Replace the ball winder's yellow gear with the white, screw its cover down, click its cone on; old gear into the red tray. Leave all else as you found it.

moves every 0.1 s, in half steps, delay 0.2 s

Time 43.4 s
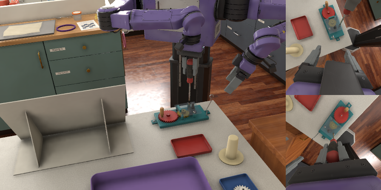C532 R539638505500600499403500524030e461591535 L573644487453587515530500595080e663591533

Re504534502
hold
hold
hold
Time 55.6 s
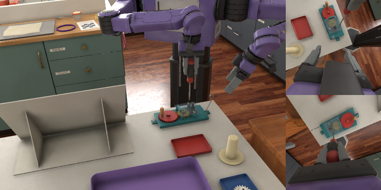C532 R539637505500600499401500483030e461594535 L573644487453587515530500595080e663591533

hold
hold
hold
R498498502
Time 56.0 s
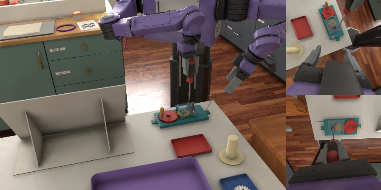C532 R539637505500600499407500463030e462596536 L573644487453587515530500595080e663591533

R498490502
R498488502
R498488502502506500500
R500494502502546500500
R500498500500594500500e494462500
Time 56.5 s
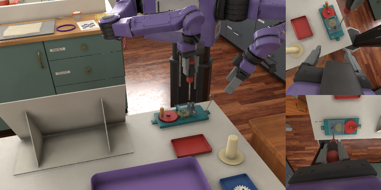C532 R539637505500600500407500463030e462595535 L572644487453587515530500595080e663591533

R500500500500634500500
R498498500500652500500e494438502
R498498502500658500500
R498498502500662500500e498430506
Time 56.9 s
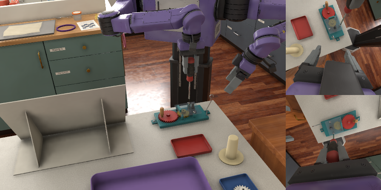C532 R539636505500600501400500508030e461588535 L573644487453587515530500595080e663591533

R500498502500662500500
R500498500500662500500e507430509
R500498500500662500500
R500498500500662500500e513432513
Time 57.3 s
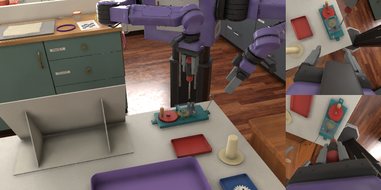C532 R539636505501600500440500580030e461577536 L572644487453587515530500595080e663591533

R500500500500664500500
R500500500500662500500e523432516
R500498500500662500500
R500498500500662500500e531432520
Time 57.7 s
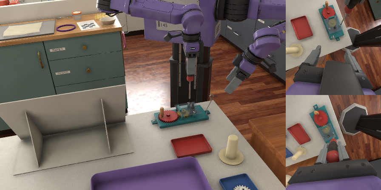C532 R539636505501600500521500598030e463566539 L572644487453587515530500595080e663591533

R500498500500662500500
R498498500500664500500e538434527
R498498500500664500500
R498498500500662500500e548436531
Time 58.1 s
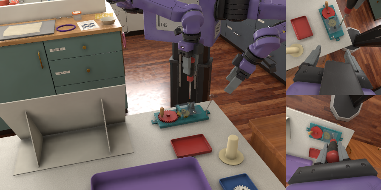C532 R539636505500600500588500548030e468555542 L573644487453587515530500595080e663591533

R500498498500662500500e554440534
R500500498498662500500
R500500498498662502500e562448536
R498500500498654502500e552458532
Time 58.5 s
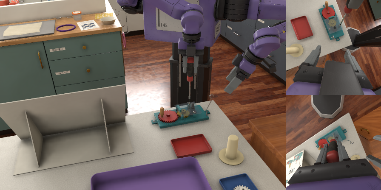C532 R539636505500600500594500465030e476545547 L572644487453587515530500595080e663591533

R498498500500614500500
R498502500500568500500e510494505
R498508500
R500516500
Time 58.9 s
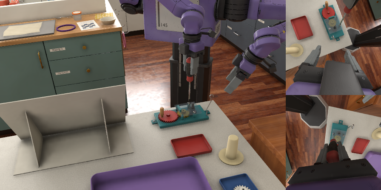C532 R539636505499600500544501410030e483540551 L573644487453587515530500595080e663591533

R500514500
R500510500500492500500
R500506502500452500500e481518487
R500506502500406500500
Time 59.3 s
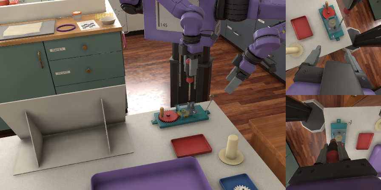C532 R539637505499600500538501407030e482541550 L572644487453587515530500595080e663591533

R498506500500366500500e446548466
R498506500502346500500
R498506500502338500500e439566460
R498506500502336498500
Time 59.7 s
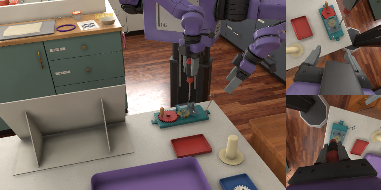C532 R539637505499600499574501433030e477546547 L573644487453587515530500595080e663591533

R500506500502336498500
R500506500502336498500
R500508500502334498500e460568475
R500506500502334498500e462574475
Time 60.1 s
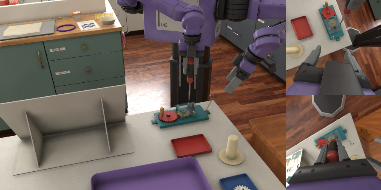C532 R539637505499600499599501511030e469555542 L572644487453587515530500595080e663591533

R500506500502334498500
R500506502504336498500e469582478
R500508502504336498500
R500508502504336498500e477586482
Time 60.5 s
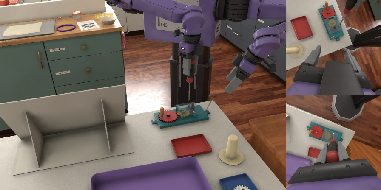C532 R539637505499600498556502583030e464564539 L573644487453587515530500595080e663591533

R500508502504334498500e483584485
R500508502504334500500e487584487
R500508502504334500500e493580489
R500508502504336500500e497580492
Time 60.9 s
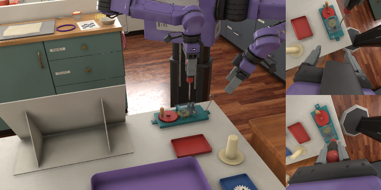C532 R539637505500600498474501597030e461576536 L573644487453587515530500595080e663591533

R500508502504336500500e498580494
R498508502504336500500e498578498
R498508502504334500500e506578498
R498508502504342500500e508574501
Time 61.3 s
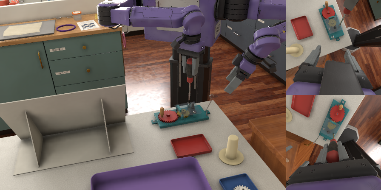C532 R539637505500600499410500544030e461587535 L573644487453587515530500595080e663591533

R498508502504382500500
R498508502504430500500
hold
hold
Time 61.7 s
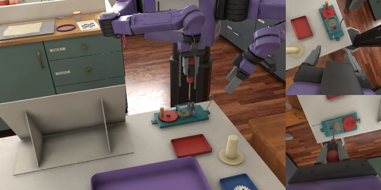C532 R539637505500600499405500470030e462595535 L573644487453587515530500595080e663591533

hold
hold
R498498502
R498490502
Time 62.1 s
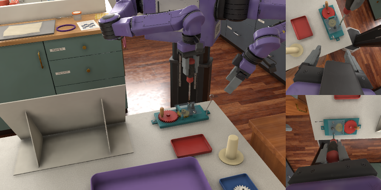C532 R539637505500600499407500463030e462596535 L573644487453587515530500595080e663591533

hold
R498488502502506500500
R500494502500546500500
R500496500500594500500e494460500
R500500500500634500500
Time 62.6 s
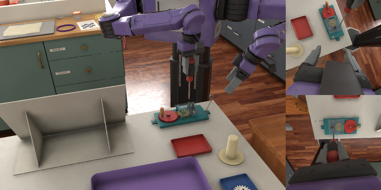C532 R539636505500600501406501467030e462594535 L572644487453587515530500595080e663591533

R498498500500654500500e496436502
R498498500500660500500
R498498502500662500500e498434506
R500498502500662500500
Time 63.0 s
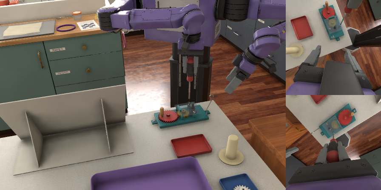C532 R539636505501600500408500539030e460585536 L573644487453587515530500595080e663591533

R500498502500662500500e507432509
R500500500500662500500
R500500500500662500500e515430513
R500498500500662500500
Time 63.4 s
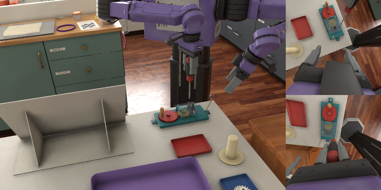C532 R539636505501600500468500595030e461574537 L572644487453587515530500595080e663591533

R500498500500662500500e523430518
R500498500500662500500
R500498500500662500500e531432522
R500498500500662500500
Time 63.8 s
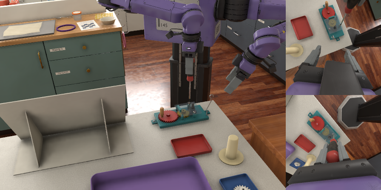C532 R539636505500600500551500586030e464563539 L572644487453587515530500595080e663592533

R498498500500662500500e538434527
R500500500500662500500
R498500500500662500500e548438531
R500500500498664500500e554440534
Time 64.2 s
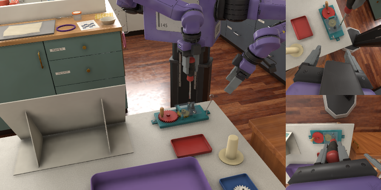C532 R539636505500600500598500518030e470552544 L573644487453587515530500595080e663592533

R498498498498664502500
R500498500500662502500e562448536
R498498498500654500500e546462527
R500498498500614500500e525480516
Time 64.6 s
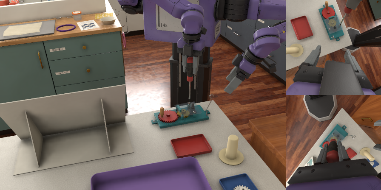C532 R539636505499600500578501437030e479543549 L572644487453587515530500595080e663591533

R498502498498568500500
R498510500
R498516500
R500514502
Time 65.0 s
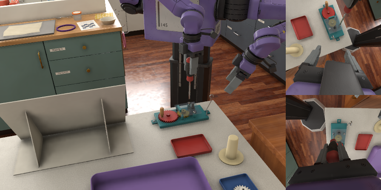C532 R539636505499600500539500408030e483540551 L572644487453587515530500595080e663591533

R500510502500492500500
R500508500500452500500e479518485
R500506500500406500500e460534473
R500506500502366500500
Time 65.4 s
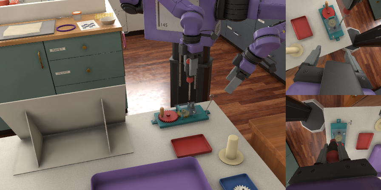C532 R539637505499600500541500409030e482541550 L573644487453587515530500595080e663591533

R498506500502346500500e440558462
R498506500502338498500
R498506500502336498500
R500506500502334498500
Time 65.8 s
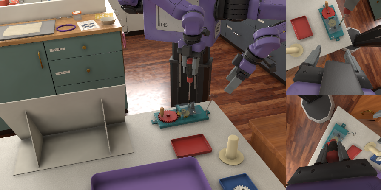C532 R539637505499600499591501459030e475548545 L573644487453587515530500595080e663591533

R500506500502334498500e456566471
R500506500502334498500
R500506500502336498500e458578473
R500506502502336498500
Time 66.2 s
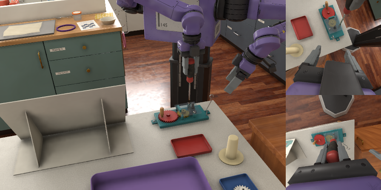C532 R539637505499600499590502543030e468556541 L572644487453587515530500595080e663591533

R500506502502336498500e465584478
R500508502502334498500
R500508502504334498500e475586482
R500508502504336500500e481586485
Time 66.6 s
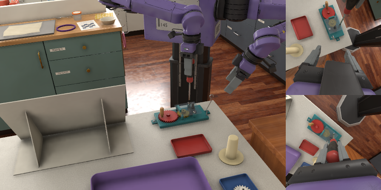C532 R539637505500600498527502596030e463567538 L573644487453587515530500595080e663591533

R500508502504336500500e487582487
R500508502504336500500e491582489
R500506500504336500500e497576492
R500506500504334500500
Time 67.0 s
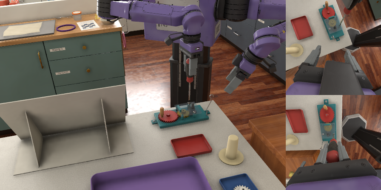C532 R539637505500600498445501584030e461578536 L573644487453587515530500595080e663591533

R500506500504334500500e502576496
R498506502504334500500
R498506502504344500500e506576500
R498506502504384500500
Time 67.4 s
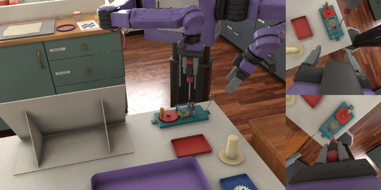C532 R539637505500600499401500513030e461589535 L573644487453587515530500595080e663592533

R498506502502430500500
hold
hold
hold
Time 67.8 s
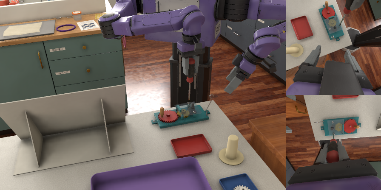C532 R539637505500600499407500464030e461595535 L573644487453587515530500595080e663591533

hold
R500500500
R500490498
R500478498
R500466498502506500500
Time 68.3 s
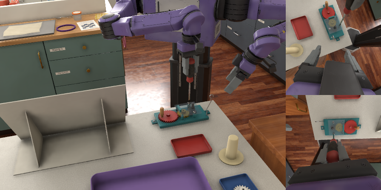C532 R539637505500600500407500463030e462595535 L573644487453587515530500595080e663591533

R500464500500546500500e498454498
R500468498500594500500e498440500
R500474494500634500500e498428502
R501478490500652500500e498420506
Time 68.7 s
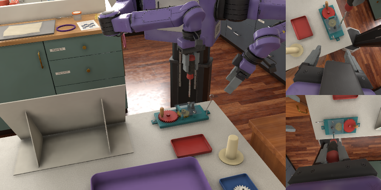C532 R539632504500600500402500479030e462589535 L572644487453587515530500595080e663591533

R501484486500660500500e506420506
R503488484500662500500e509422509
R503494482500662500500e515428509
R503496478500662500500e519428511
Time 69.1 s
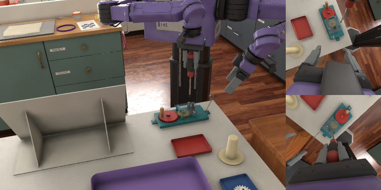C532 R539630503500600500418500557030e462577536 L572644487453587515530500595080e663591533

R504498476500662500500e525432512
R506498474498662500500e529432514
R506498474498662500500e535436514
R506498474498662500500e539438517
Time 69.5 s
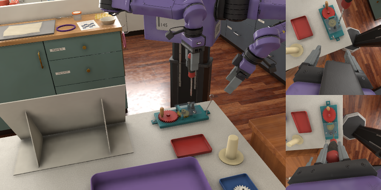C532 R540629499500600500489500599030e465567538 L572644487453587515530500595080e663591533

R506498474500662500500e543442517
R506498472500662500500e547444519
R504498474500662500500e551448519
R504500474498662500500e553452522
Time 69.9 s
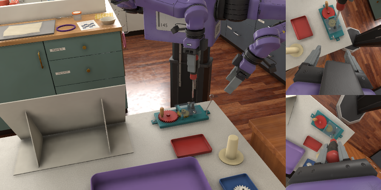C532 R541629495500600500568500573030e472558540 L572644487453587515530500595080e663591533

R504504476498662500500e555456522
R503508478498662500500e557464520
R503516480498662500500e543482511
R503520484498662500500e526502498
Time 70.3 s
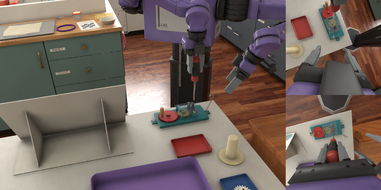C532 R542630492499600500600501497030e480551543 L573644487453587515530500595080e663591533

R503522488498662500500e509516489
R501522492500656500500e503516490
R500516496500616500500e502510494
R500510498
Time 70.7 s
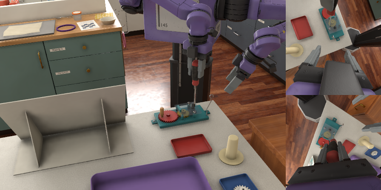C532 R542633489499600500564501423030e483552543 L573644487453587515530500595080e663591533

hold
hold
hold
hold
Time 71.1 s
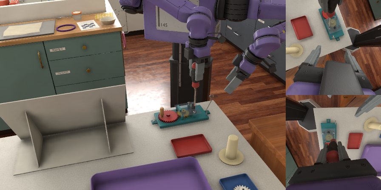C532 R542634489499600500538501408030e484552542 L573644487453587515530500595080e663591533

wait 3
R500502500
R502506500
R502514500500502498500
R502518500
R500520500
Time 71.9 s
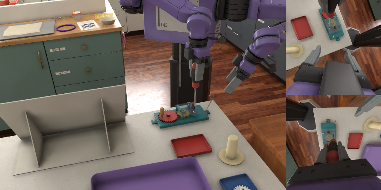C532 R542635489499600500538501408030e484553542 L572644487453587515530500595080e663591533

R500518500500500500500e495516492
R500514502
R500508502500492500500
R500506502500452500500e477526486
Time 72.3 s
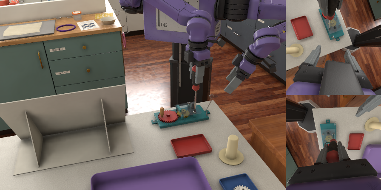C532 R542638489500600501537501407030e484554541 L573644487453587515530500595080e663591533

R500506502500406500500
R500506500502366500500e460554475
R498506500502346498500
R498506500502338498500e459562477
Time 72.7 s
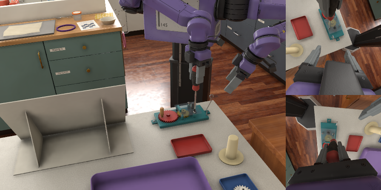C532 R543638489499600499560500420030e481558539 L573644487453587515530500595080e663591533

R498506500502336498500
R500506500502336498500e469564482
R500506500502336500500
R500504500502336500500
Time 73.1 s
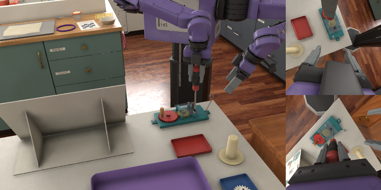C532 R542638489499600499600501491030e475566536 L572644487453587515530500595080e663591533

R500504502502336498500e481554489
R500504502502336498500e483560489
R500504502502336498500
R500504502504336500500e486566493
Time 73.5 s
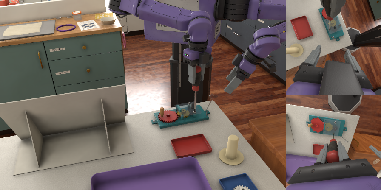C532 R542638489499600499572502569030e472574535 L573644487453587515530500595080e663591533

R500504502504338500500
R500504502504338500500e494570496
R498504502504336500500
R498504502504336500500e502566498
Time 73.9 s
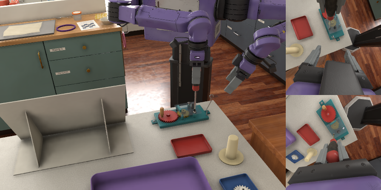C532 R542638489500600498495502600030e471583533 L573644487453587515530500595080e663591533

R498504502504336500500
R498504502504336500500e510562501
R500504502502336500500
R500504502502336500500e514556503
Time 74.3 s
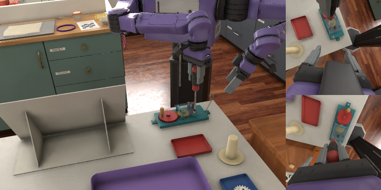C532 R542638489500600499421501562030e471592533 L573644487453587515530500595080e663591533

R500504502502344500500e516556505
R498504502502384500500
R498504502502430500500
hold
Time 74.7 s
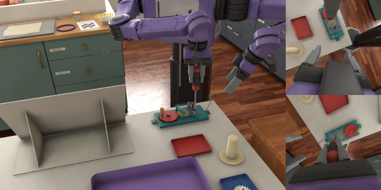C532 R542638489501600499402500482030e473600534 L573644487453587515530500595080e663591533

hold
hold
hold
R500496502
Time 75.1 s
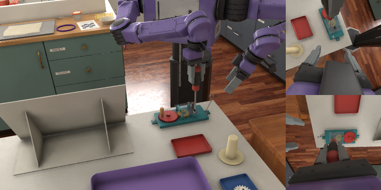C532 R542638489501600499407501462030e473601534 L572644487453587515530500595080e663591533

R500490502
R500488502
R498488502502508502500
R500494502502548500500
R500498500500594500500e490466497
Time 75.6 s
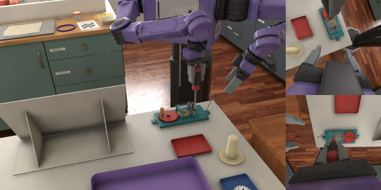C532 R542637489501600500407501462030e473600534 L572644487453587515530500595080e663591533

R500500500500634500500e488458497
R498498500500654500500
R498498502500660500500e486446499
R498498502500662500500e488444501
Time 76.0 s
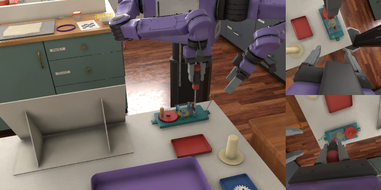C532 R542637489500600500400500508030e472594533 L573644487453587515530500595080e663591533

R500498502500662500500
R500498502500662500500e498444502
R500498500500662500500
R500498500500662500500e504448504
